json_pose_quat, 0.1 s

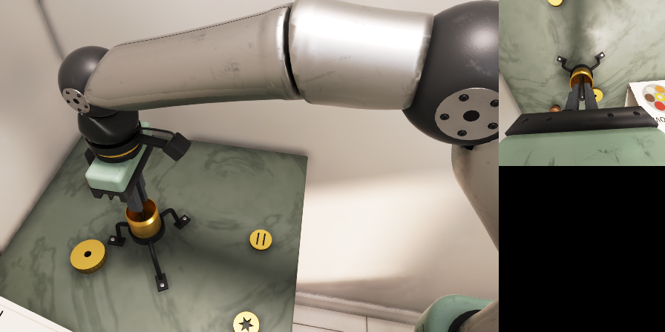R 625 -105 1011, 0 0 -100, 0 100 0, 9. Camera 405 208 1492, 9 -65 -75, -99 -17 2
{"arm": {"position": [0.625, -0.105, 1.011], "rotation": [0.001, 0.000, -1.000, 0.000], "gripper": 0.009}}

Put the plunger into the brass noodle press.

{"arm": {"rotation": [0.000, 0.000, -1.000, 0.000], "gripper": 0.041}}
